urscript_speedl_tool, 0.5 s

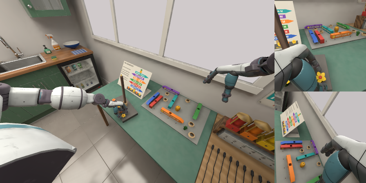R 410 318 361, 1 100 0, -5 0 100, 119, tips 21 -14 152, 30 130 154, 6 130 155. L -122 690 443, 34 87 -37, -73 -1 -69, 22, tips 22 -29 153, 23 -87 154, 9 -56 79. Base. Head 22 43. Camera 752, 0 68 73, 100 0 0

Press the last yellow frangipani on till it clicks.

speedl(in_tool([0.000, 0.000, 0.000, 0.00, 0.00, 0.00]), a=5) # right
rq_move(0) # right
set_thumb([0.000, 0.000, 0.000]) # right
set_index([0.000, 0.000, 0.000]) # right
set_middle([0.000, 0.000, 0.000]) # right
speedl(in_tool([0.012, 0.001, -0.020, 0.00, 0.00, 0.00]), a=5) # left
rq_move(189) # left
set_thumb([0.000, 0.013, 0.000]) # left
set_index([-0.002, -0.014, 0.000]) # left
set_middle([0.000, 0.005, 0.022]) # left
set_base([0.000, 0.000, 0.000])
set_head([0.00, 0.00])
